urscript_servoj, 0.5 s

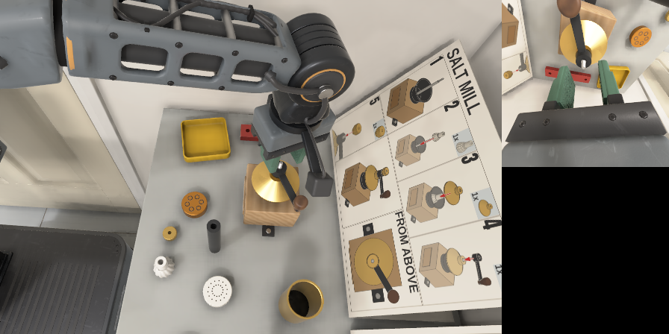R joints -15 62 43 0 74 78, 666 158 951, -1 0 -100, -89 -45 1, 35. Torso joints 518. Camera 596 -111 1380, 5 49 -87, 100 5 8
servoj([-0.2550, 1.0877, 0.7590, 0.0012, 1.3000, 1.3597])
rq_move(159)
set_torso([0.518])

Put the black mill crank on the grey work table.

servoj([-0.2564, 1.1471, 0.7674, -0.0031, 1.2230, 1.3785])
rq_move(254)
